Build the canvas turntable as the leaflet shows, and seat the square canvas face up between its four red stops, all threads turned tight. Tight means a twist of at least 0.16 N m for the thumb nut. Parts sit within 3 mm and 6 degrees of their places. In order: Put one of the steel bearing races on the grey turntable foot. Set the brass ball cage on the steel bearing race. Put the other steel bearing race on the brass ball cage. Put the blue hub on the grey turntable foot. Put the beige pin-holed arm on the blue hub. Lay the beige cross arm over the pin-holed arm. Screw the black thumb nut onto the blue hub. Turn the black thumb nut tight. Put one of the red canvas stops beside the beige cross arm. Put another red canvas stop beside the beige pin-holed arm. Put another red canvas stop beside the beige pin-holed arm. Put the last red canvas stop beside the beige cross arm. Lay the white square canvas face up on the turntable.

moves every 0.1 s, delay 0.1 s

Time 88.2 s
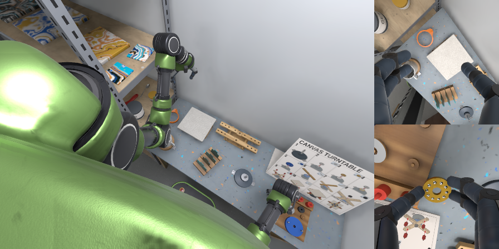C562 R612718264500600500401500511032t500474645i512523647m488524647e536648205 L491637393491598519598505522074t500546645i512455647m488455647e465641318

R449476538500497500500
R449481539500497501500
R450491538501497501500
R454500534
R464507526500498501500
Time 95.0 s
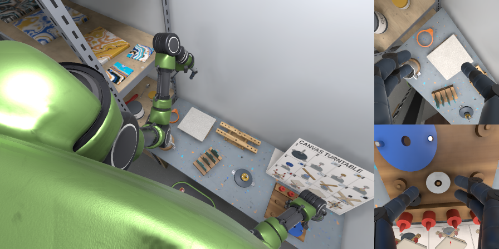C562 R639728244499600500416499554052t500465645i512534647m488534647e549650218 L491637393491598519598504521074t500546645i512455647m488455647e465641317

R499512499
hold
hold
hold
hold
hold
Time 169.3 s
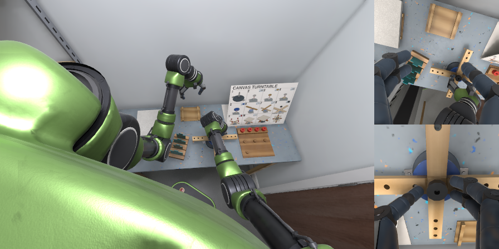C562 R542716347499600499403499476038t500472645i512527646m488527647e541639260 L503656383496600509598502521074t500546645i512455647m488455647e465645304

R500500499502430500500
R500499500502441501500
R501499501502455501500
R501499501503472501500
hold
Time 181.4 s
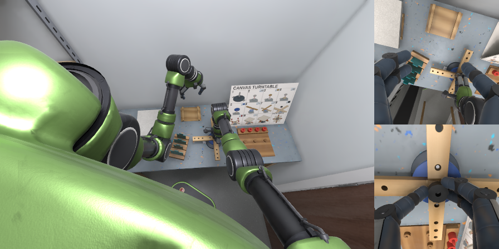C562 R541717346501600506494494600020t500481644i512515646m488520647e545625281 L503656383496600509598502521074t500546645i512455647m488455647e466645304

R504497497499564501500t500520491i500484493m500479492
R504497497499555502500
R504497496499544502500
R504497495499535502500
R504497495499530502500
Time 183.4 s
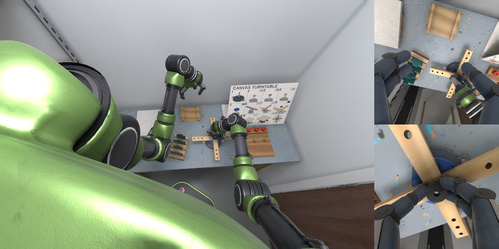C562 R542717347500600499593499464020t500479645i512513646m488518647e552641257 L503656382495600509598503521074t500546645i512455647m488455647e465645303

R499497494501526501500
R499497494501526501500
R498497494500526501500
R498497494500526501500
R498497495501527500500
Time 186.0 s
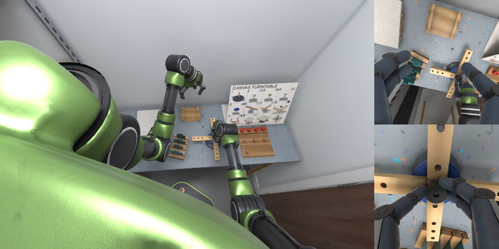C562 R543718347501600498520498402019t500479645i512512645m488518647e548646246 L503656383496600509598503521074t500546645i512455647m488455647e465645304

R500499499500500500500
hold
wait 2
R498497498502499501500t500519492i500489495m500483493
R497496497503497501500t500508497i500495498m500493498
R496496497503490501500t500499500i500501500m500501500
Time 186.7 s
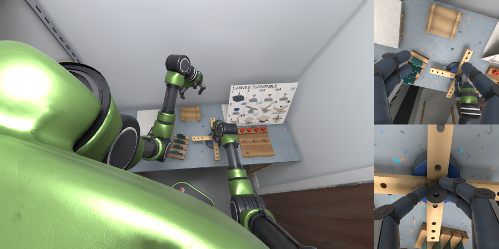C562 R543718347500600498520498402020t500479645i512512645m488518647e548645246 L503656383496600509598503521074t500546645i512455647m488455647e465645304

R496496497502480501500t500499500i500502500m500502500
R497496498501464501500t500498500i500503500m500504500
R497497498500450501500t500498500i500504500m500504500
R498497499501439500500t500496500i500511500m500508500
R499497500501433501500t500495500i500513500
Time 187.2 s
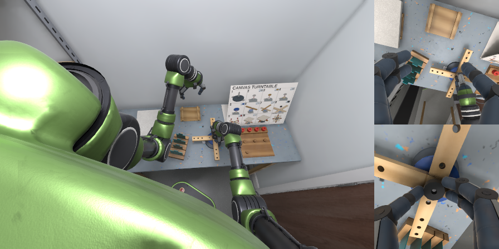C562 R542717347500600499553499415029t500473645i512516646m488521647e549645247 L503656383495600509598503521074t500546645i512455647m488455647e465645304

R500497501501430501500i500510500
R500497501500429501500t500499500i500504500
R500497500500429500500t500503500
R499498499500429499500
R499498498500429498500
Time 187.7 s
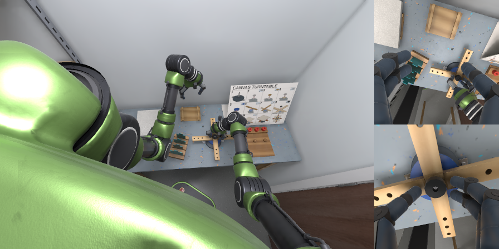C562 R542717347501600500600499499041t500469645i512528646m488527647e552638263 L503656383495600509598503521074t500546645i512455647m488455647e465645304

R499498498501429497500
R500497498501429497500
R500498498501429498500
R501498498501429499500
R501498498500429499500
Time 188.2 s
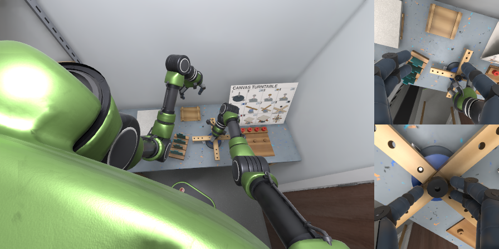C562 R542717347502600505551494586039t500472645i512528646m488527647e549628278 L503656383496600509598503521074t500546645i512455647m488455647e465645304

R501498498500429499500
R501498498500429499500
R501499498499429499500
R501499499499428498500
R501499499499428496500
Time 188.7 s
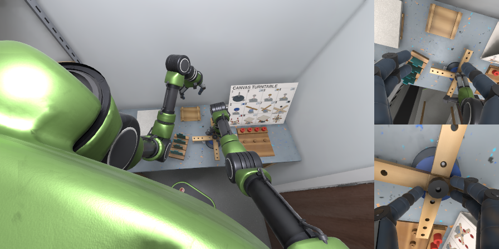C562 R542716346497600505452494588039t500472645i512528646m488527647e543627279 L503656383496600509598503521074t500546645i512455647m488455647e465645304

R500499500499428495500
R500499500500429495500
R500500500500429496500
R500500499501429498500
R500500499501429499500
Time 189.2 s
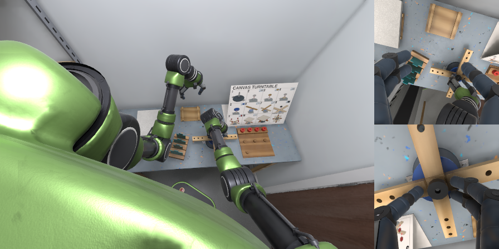C562 R542716347499600500400499503039t500472645i512528646m488527647e540636266 L503656383496600509598502521074t500546645i512455647m488455647e465645304

R500500499502429500500
R500500499502431500500
R500500500503442500500
R500499500503456500500
R500499500502473501500
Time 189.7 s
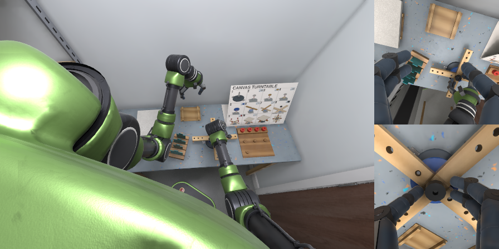C562 R542717347500600499444499417039t500472645i512528646m488527647e544644249 L503656383496600509598503521074t500546645i512455647m488455647e465645305

hold
hold
R500499499501499500500
hold
hold
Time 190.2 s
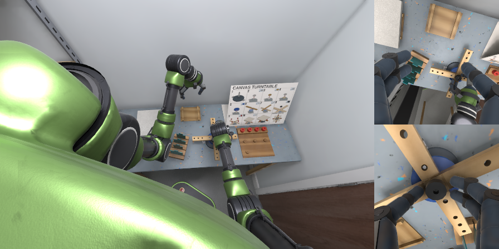C562 R542717347500600500465500406039t500472645i512528646m488527647e546645246 L503656383496600509598503521074t500546645i512455647m488455647e465645304

Rt500504501i500496501m500495500
Rt500504501
R500500499500501500500t500505500i500496500m500495500
R500500499500502500500t500506500i500495500m500494500
R500499499500510500500t500502500i500494500m500495500
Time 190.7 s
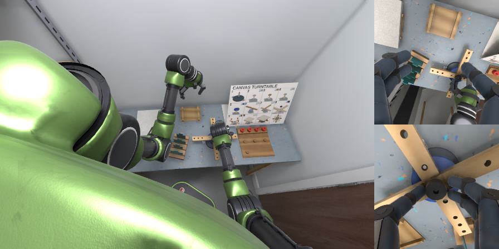C562 R542717347500600501465501406032t500475646i512524647m488523647e546646246 L503656383496600509598503521074t500546645i512455647m488455647e465645304

R501499498500520500500m500494500
R501499497500538500500t500500499i500495500m500494500
R501500497500553500500i500494500m500499500
R500500499500565500500i500494500
R500499500500570500500i500494500m500500499
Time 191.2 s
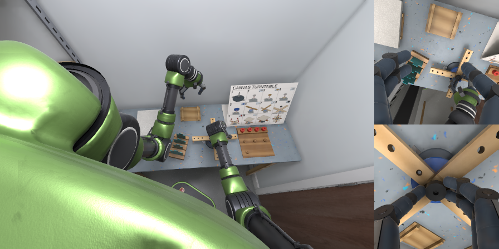C562 R542717347500600500433500425025t500476646i512517647m488518647e544644250 L503656383496600509598503521074t500546645i512455647m488455647e465645305

R501498500500572500500i500494500
R501498500500572501500t500505499i500496499m500493498
R502498500500572502500t500514495i500490495m500485495
R502498499500572503500t500522491i500484492m500479492
R503498499501572503500t500522490i500482491m500478491
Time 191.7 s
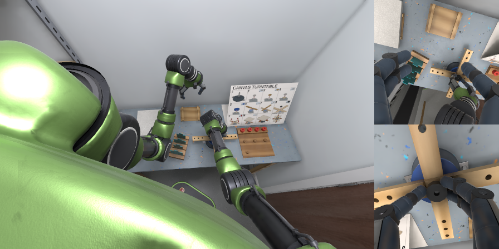C562 R542717347498600502402498519022t500478645i512514647m488520647e540635268 L503656383496600509598502521074t500546645i512455647m488455647e466645305

R503497499501572503500t500521491
R504496500501573502500t500518493m500476491
R504496501500571501500i500487494m500475490
R501499499500500500500t500518493i500487494m500477492
hold
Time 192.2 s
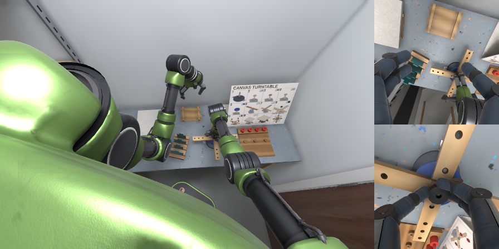C562 R541718346498600506466494594016t500482643i512507644m488522648e544625281 L504656383496600509598502521074t500546645i512455647m488455647e466645304

R504499498
Ri500496498m500476491
hold
R500499499500500500500
hold
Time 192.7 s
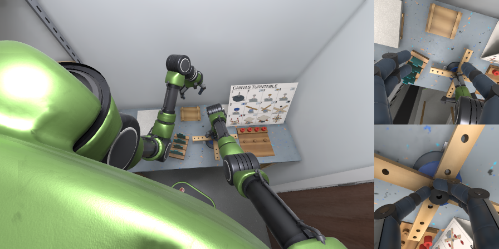C562 R540718346498600505448494585013t500483643i512504643m488522648e542627279 L503656383496600509598503521074t500546645i512455647m488455647e466645305

hold
hold
hold
R500499498500500500500
hold
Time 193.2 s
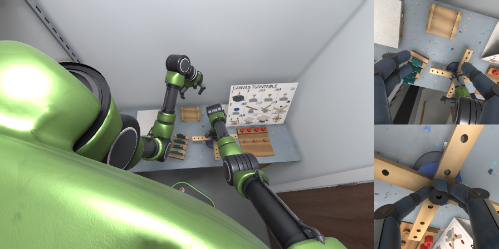C562 R540718346498600505449494586013t500483643i512503643m488522648e542627278 L503656383496600509598503521074t500546645i512455647m488455647e465645304

hold
hold
R502499499500498501500t500511496i500496499m500483495
R503500500500497501500t500503499i500499500m500496499
Rt500499500i500501500m500501500
R503499500t500498500i500502500m500502500
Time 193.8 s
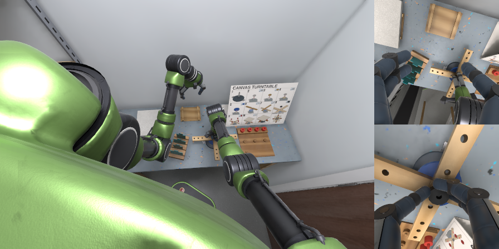C562 R540718346498600505448494585013t500483643i512504643m488522648e542627278 L503656383496600509598502521074t500546645i512455647m488455647e465645304

R503495500t500497500i500504500m500503500
R504490500501499501500t500494500i500508500m500504499
R510483499502497502500t500490501i500521502m500505498
R518479498503494503500t500493502i500525503m500502499
R530480494505489504500i500524502
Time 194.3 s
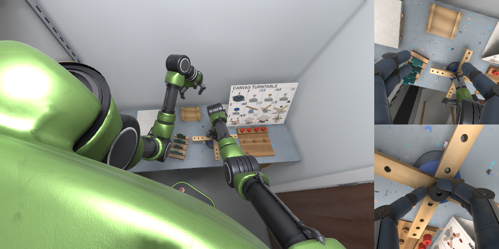C562 R541715345496600505446494584027t500476644i512512644m488527647e543629276 L503656383496600509598503521074t500546645i512455647m488455647e466645304

R538484490505485505500i500511502m500499500
R544489485506481504500i500500501
R547490481506480503500i500495500
R549491476505479502500i500495500
R549492472504479501500
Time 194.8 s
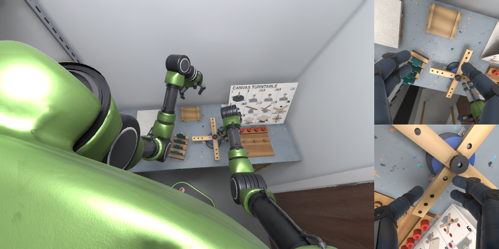C562 R556709342488599511430484570040t500472645i512530647m488528647e549639262 L503656383496600509598503521074t500546645i512455647m488455647e465645304

R549494468503478499500
R549495464502478497500
R548496460501479495500
R547497457500479494500
R545498454498480492500
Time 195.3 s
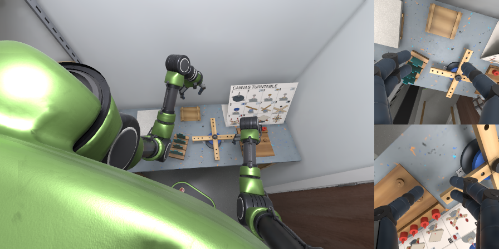C562 R577706329486598511412482544039t500472645i512527647m488528647e554646245 L503656383496600509598502521074t500546645i512455647m488455647e465645304

R543498452497480491500
R540497452496482491500
R536497455495484491500
R528497463495487493500
R519498473496491494500
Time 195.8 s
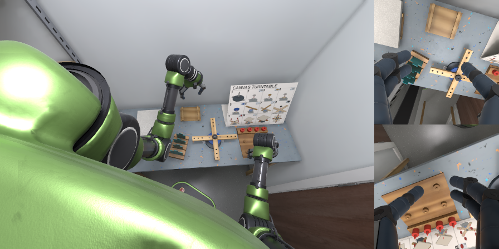C562 R595705310494600504402494518038t500472645i512527647m488528647e553649229 L503656383496600509598503521074t500546645i512455647m488455647e465645305

R510499485
hold
hold
hold
hold
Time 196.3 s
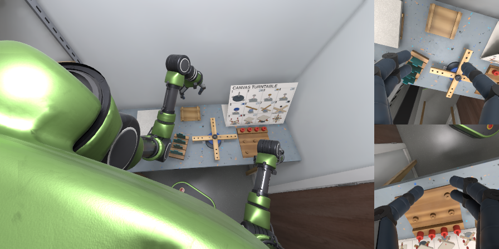C562 R600705303499600500401499510038t500472645i512527647m488528647e551650224 L503656383495600509598503521074t500546645i512455647m488455647e465645305

B501501506
B502504518
B503507532
R498499500 B503510545
B504512556
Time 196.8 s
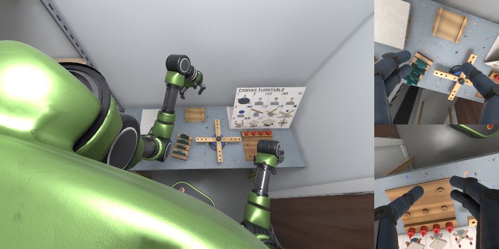C562 R599705303499600500401499510038t500472645i512527647m488528647e551650223 L503656383495599509598503521074t500546645i512455647m488455647e466645306

B505514565
B505515572
B505516577
B506517579
B506517578
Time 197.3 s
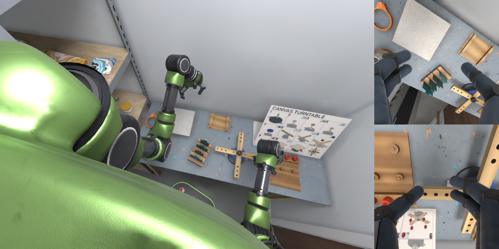C562 R600705302499600500401499510038t500472645i512527647m488528647e551650221 L503656383495600509598503521074t500546645i512455647m488455647e467645304

B505516575
B505515570
B505514563
B504512553
B503509542
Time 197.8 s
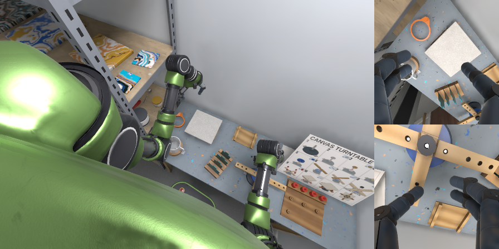C562 R600705302500600500401500510038t500472645i512527647m488528647e552650222 L503656383496600509598502521074t500546645i512455647m488455647e467645304

B502506529
B501503515
R502500498
hold
hold
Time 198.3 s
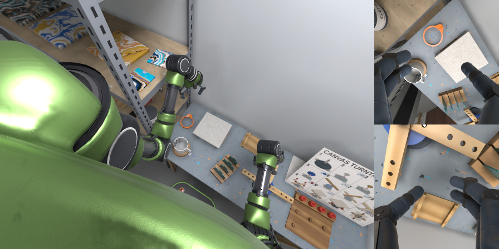C562 R600705302500600500401500510038t500472645i512527647m488528647e552650224 L503656383496600509598502521074t500546645i512455647m488455647e465645304

hold
hold
R500499499
R505501495
R513503488500499500500
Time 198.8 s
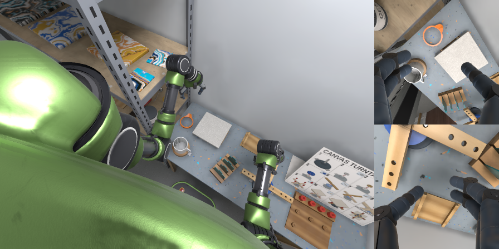C562 R600705303499600500401499510038t500472645i512527647m488528647e552650224 L503656383496600509598503521074t500546645i512455647m488455647e465645305

R526507479500497500500
R538510471500496500500
R548512464500495500500
R552513460500494499500
R553513458500494499500
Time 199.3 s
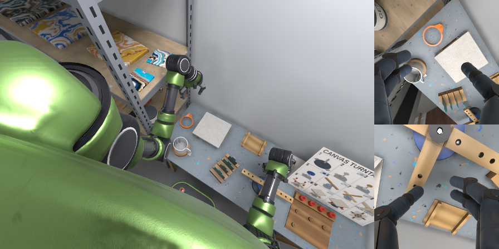C562 R614709293499600500400499506038t500472645i512527647m488528647e551650221 L503656383496600509598503521074t500546645i512455647m488455647e465645305

R554514458500494499500
R555514458500494499500
R555514459501494499500
R555513459500494499500
R554513459500495499500
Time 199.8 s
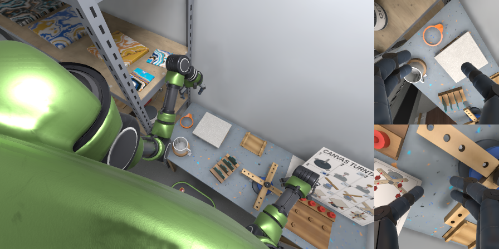C562 R636715275498600500400498497038t500472645i512527647m488528647e552650221 L503656383496600509598503521074t500546645i512455647m488455647e465645305

R553512460500495499500
R549512462500495499500
R539509469500496499500
R528506478500497499500
R515503487
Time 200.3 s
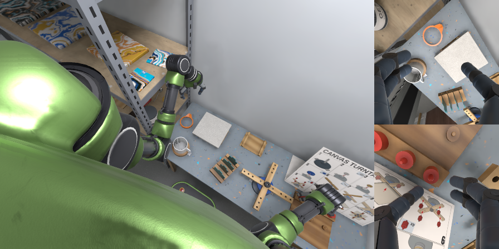C562 R657720260499600500401499490038t500472645i512527647m488528647e561649224 L503656383495600509598503521074t500546645i512455647m488455647e465645305

hold
R500500498
hold
hold
hold
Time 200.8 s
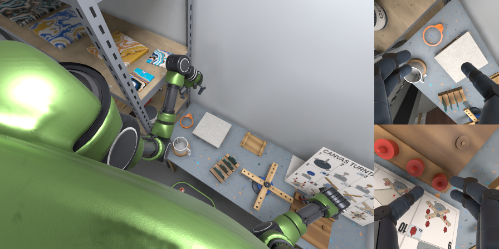C562 R659721258499600500401499489038t500472645i512527647m488528647e564648224 L503656383495600509598503521074t500546645i512455647m488455647e465645305

hold
R499502500
R498506501
R497511502
R497516502
R497518501500500499500
R498517501
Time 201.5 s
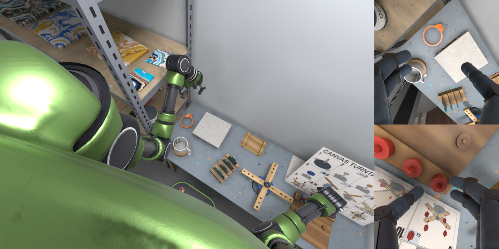C562 R659724259499600500401499489038t500472645i512527647m488528647e564648224 L503656383495600509598503521074t500546645i512455647m488455647e465645305

R499513500
R499508500
R499504499
R499501499
hold
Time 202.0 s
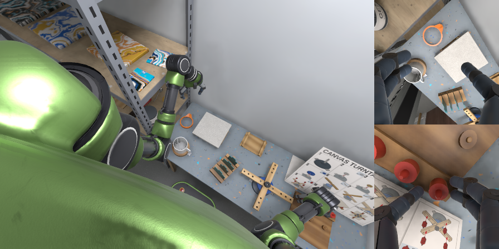C562 R658730259500600500401500489038t500472645i512527647m488528647e565648225 L503656383495599509598503521074t500546645i512455647m488455647e465645305

hold
Rt500505500i500495500m500494500
hold
Rt500505500i500495500m500494500
Rt500505500i500495500m500494500
Rt500505500i500495500m500494500
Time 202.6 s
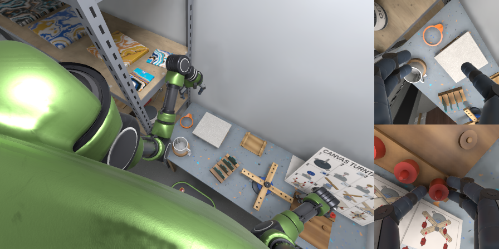C562 R658730259500600500401500489028t500477645i512522647m488522647e565648225 L503656383495600509598503521074t500546645i512455647m488455647e465645305

Rt500505500i500495500m500494500
Rt500502500i500495500m500499499
Ri500499500m500497499
R500496500t500506498i500496499m500494498
R500493500t500509497i500494498m500492498
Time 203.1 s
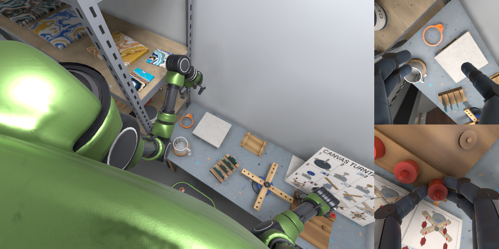C562 R658730259500600500401500489022t500480646i512519647m488519647e565648225 L503656383495600509598503521074t500546645i512455647m488455647e465645305

R499486500t500507497i500495498m500494498
R499481500t500507498i500494498m500493498
R496476503
R491474507
R481474518
